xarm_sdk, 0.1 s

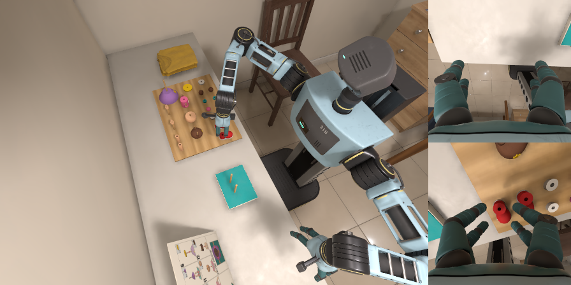R 418 -222 89, 4 -3 -100, -39 -92 1, 41, tips 19 -29 131, 19 29 131, -19 29 131, -19 -29 131. L 377 362 211, 0 0 -100, 0 -100 0, 112, tips 19 66 131, 19 -66 131, -19 -66 131, -19 66 131. Base. Camera 635 244 945, -16 -43 -89, -92 39 -2
right.set_servo_cartesian([418.1, -222.0, 88.7, 179.6, -2.8, -22.9])
right.set_gripper_position(315)
right.move_thumb(18.6, -28.7, 131.3)
right.move_index(18.6, 28.9, 131.4)
right.move_middle(-18.6, 28.8, 131.4)
right.move_ring(-18.6, -28.8, 131.4)
left.set_servo_cartesian([377.1, 361.5, 211.1, -180.0, 0.1, 0.0])
left.set_gripper_position(850)
left.move_thumb(18.6, 66.1, 131.0)
left.move_index(18.6, -66.1, 131.0)
left.move_middle(-18.6, -66.1, 131.0)
left.move_ring(-18.6, 66.1, 131.0)
base.move(0.0, 0.0, 0.0)

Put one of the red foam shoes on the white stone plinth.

right.set_servo_cartesian([430.0, -227.1, 61.2, 179.8, -2.9, -22.7])
right.set_gripper_position(316)
right.move_thumb(18.6, -29.7, 131.2)
right.move_index(18.6, 29.1, 131.4)
right.move_middle(-18.6, 29.1, 131.4)
right.move_ring(-18.6, -29.1, 131.4)
left.set_servo_cartesian([377.2, 361.4, 211.0, -180.0, 0.1, 0.0])
base.move(-0.1, -0.1, 0.0)
